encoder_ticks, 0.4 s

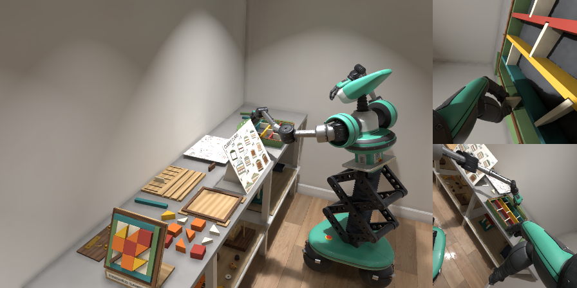R joints 85 55 -18 125 106 -107 17, 365 -178 307, -1 0 -100, 61 79 -1, 96, tips 15 -12 123, 21 106 124, 4 106 125, -13 107 122, -28 104 102. L joints 86 35 -62 60 69 -44 -54, 792 245 81, 57 30 -77, -50 87 -3, 3, tips 16 -37 124, 24 -54 126, 6 -55 126, -10 -42 58, -21 -41 52. Torso joints 160. Base. Camera -1018 1884 1089, 73 -53 -43, -59 -80 0
3017,2672,1846,3476,3250,833,2247,96,15,-12,123,21,106,124,4,106,125,-13,107,122,-28,104,102,3026,2450,1346,2735,2836,1543,1438,3,16,-37,124,24,-54,126,6,-55,126,-10,-42,58,-21,-41,52,160,0,0,2048

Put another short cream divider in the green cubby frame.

3017,2673,1846,3476,3250,833,2247,96,15,-12,123,21,106,124,4,106,125,-13,107,122,-28,104,102,3019,2452,1362,2723,2885,1538,1367,0,17,-46,122,23,-50,124,6,-51,124,-10,-42,57,-21,-41,52,160,0,0,2048
